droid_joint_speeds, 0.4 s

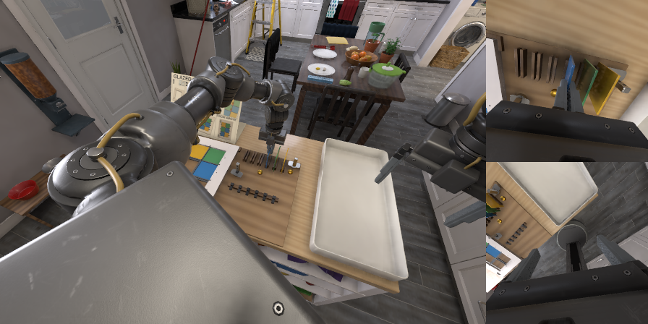R joints 144 -4 -133 106 -31 41 -159, 457 -25 1305, 0 0 -100, 0 -100 0, 110. L joints 84 37 -113 61 -64 8 -35, 598 421 979, 0 0 -100, 47 -88 0, 3. Torso joints 922. Base. Head 48 50. Camera 102 58 1614, 43 48 -77, 74 -67 0

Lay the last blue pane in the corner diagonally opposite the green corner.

[0.00, 0.00, 0.00, 0.00, 0.00, 0.00, 0.00, 0.00, 0.05, 0.02, 0.01, 0.05, -0.05, 0.00, 0.01, 1.00, 0.000, 0.000, 0.000, 0.000, 0.00, 0.00]
